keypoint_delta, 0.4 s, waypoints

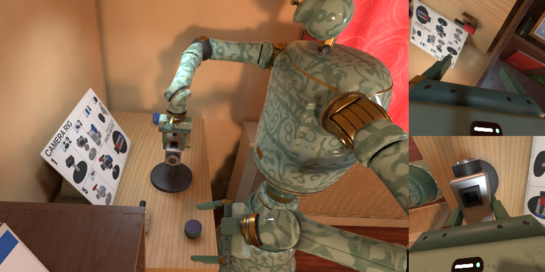R -41 573 742, 0 100 -1, -100 0 -5, 56. L 58 538 369, -82 52 24, -4 37 -93, 110. Base. Camera 734, 7 57 82, 99 -13 0

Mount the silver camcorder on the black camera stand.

R499506500492499500512500501 L499500500499501499499501499 B500500500
